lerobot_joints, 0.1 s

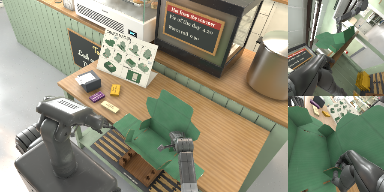R joints 42 27 -42 94 44 -64 -8, 543 -89 849, 16 -1 -99, 67 73 10, 0, tips 16 34 107, 20 48 106, 7 45 63, -10 43 56, -22 42 51. L joints 2 37 0 72 123 -64 -110, 437 309 748, 47 -50 -73, -32 67 -67, 71, tips 15 12 123, 15 -105 124, 7 -44 75, -10 -40 66, -21 -39 59. Torso joints 297. Base. Camera -140 -371 1896, 58 42 -70, 62 -78 5
{"right_j1.pos": 42.0, "right_j2.pos": 26.7, "right_j3.pos": -42.1, "right_j4.pos": 94.4, "right_j5.pos": 44.5, "right_j6.pos": -63.8, "right_j7.pos": -8.0, "right_grip.pos": 0, "right_thumb_x.pos": 15.9, "right_thumb_y.pos": 33.5, "right_thumb_z.pos": 107.2, "right_index_x.pos": 20.0, "right_index_y.pos": 47.7, "right_index_z.pos": 106.1, "right_middle_x.pos": 6.9, "right_middle_y.pos": 45.2, "right_middle_z.pos": 62.5, "right_ring_x.pos": -9.9, "right_ring_y.pos": 43.1, "right_ring_z.pos": 55.9, "right_little_x.pos": -22.0, "right_little_y.pos": 41.6, "right_little_z.pos": 50.5, "left_j1.pos": 2.3, "left_j2.pos": 36.5, "left_j3.pos": -0.3, "left_j4.pos": 72.2, "left_j5.pos": 123.3, "left_j6.pos": -63.5, "left_j7.pos": -110.1, "left_grip.pos": 74, "left_thumb_x.pos": 15.3, "left_thumb_y.pos": 11.8, "left_thumb_z.pos": 123.1, "left_index_x.pos": 15.3, "left_index_y.pos": -105.4, "left_index_z.pos": 123.8, "left_middle_x.pos": 6.6, "left_middle_y.pos": -43.8, "left_middle_z.pos": 74.6, "left_ring_x.pos": -9.9, "left_ring_y.pos": -40.3, "left_ring_z.pos": 66.1, "left_little_x.pos": -21.3, "left_little_y.pos": -39.1, "left_little_z.pos": 59.4, "t1.pos": 296.8, "forward.pos": 0.0, "left.pos": 0.0, "turn_left.pos": 0.0}

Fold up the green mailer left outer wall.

{"right_j1.pos": 41.8, "right_j2.pos": 26.8, "right_j3.pos": -42.0, "right_j4.pos": 94.5, "right_j5.pos": 44.4, "right_j6.pos": -63.4, "right_j7.pos": -7.9, "right_grip.pos": 0, "right_thumb_x.pos": 19.8, "right_thumb_y.pos": 44.6, "right_thumb_z.pos": 102.2, "right_index_x.pos": 24.9, "right_index_y.pos": 28.8, "right_index_z.pos": 85.1, "right_middle_x.pos": 6.9, "right_middle_y.pos": 45.2, "right_middle_z.pos": 62.7, "right_ring_x.pos": -10.0, "right_ring_y.pos": 43.4, "right_ring_z.pos": 55.9, "right_little_x.pos": -21.7, "right_little_y.pos": 41.6, "right_little_z.pos": 50.5, "left_j1.pos": 1.7, "left_j2.pos": 37.3, "left_j3.pos": 0.0, "left_j4.pos": 74.6, "left_j5.pos": 123.0, "left_j6.pos": -62.6, "left_j7.pos": -108.0, "left_grip.pos": 74, "left_thumb_x.pos": 15.2, "left_thumb_y.pos": 12.0, "left_thumb_z.pos": 123.5, "left_index_x.pos": 15.3, "left_index_y.pos": -105.4, "left_index_z.pos": 123.9, "left_middle_x.pos": 6.6, "left_middle_y.pos": -43.8, "left_middle_z.pos": 74.7, "left_ring_x.pos": -10.2, "left_ring_y.pos": -40.4, "left_ring_z.pos": 66.5, "left_little_x.pos": -20.5, "left_little_y.pos": -39.3, "left_little_z.pos": 59.3, "t1.pos": 296.7, "forward.pos": 0.1, "left.pos": 0.0, "turn_left.pos": 0.0}
